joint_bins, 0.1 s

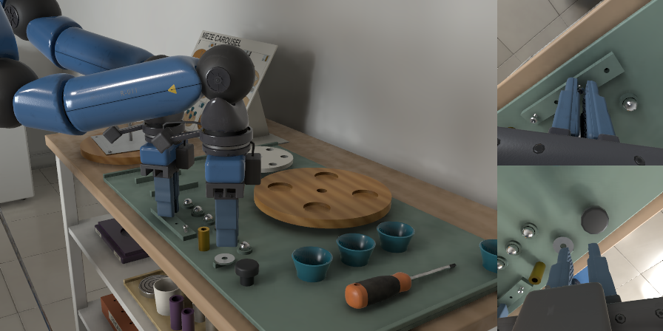R joints 32 13 90 0 -104 -11, 451 -447 74, 0 0 -100, -36 -93 0, 20. L joints -54 38 43 0 -81 19, 410 -240 33, 0 0 -100, 57 82 0, 9. Torso joints 818. Base. Camera 235 -1126 429, 32 88 -34, 94 -34 0

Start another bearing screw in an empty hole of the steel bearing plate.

128 128 128 128 128 128 55 128 128 128 128 128 128 1 128 128 128 128
